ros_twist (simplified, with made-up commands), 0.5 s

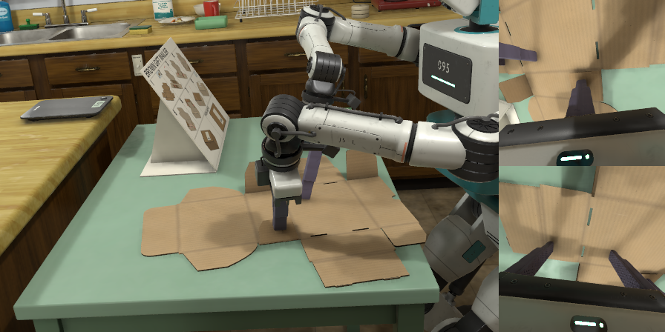R 484 -8 17, 27 -2 -96, 8 100 0, 127. L 576 177 21, -2 -37 -93, 8 92 -37, 0. Base. Camera 803 1156 557, -16 -91 -38, -97 21 -8

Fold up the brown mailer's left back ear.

right_twist: {linear: {x: 0.000, y: 0.000, z: 0.000}, angular: {x: 0.00, y: 0.00, z: 0.00}}
right_gripper: {position: 0.128}
left_twist: {linear: {x: -0.090, y: 0.040, z: 0.072}, angular: {x: 0.24, y: -0.03, z: 0.00}}
left_gripper: {position: 0.000}
cmd_vel: {linear: {x: 0.000, y: 0.000}, angular: {z: 0.000}}
